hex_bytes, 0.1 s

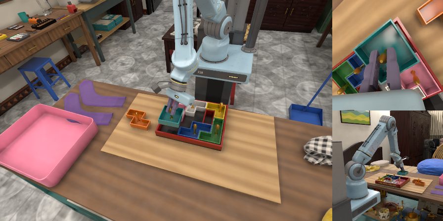R -27 495 473, -35 86 -38, -72 1 69, 13. Base. Camera 625, -6 72 69, 100 8 0

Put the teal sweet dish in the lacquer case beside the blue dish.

7CE81585C800800800E62800800800
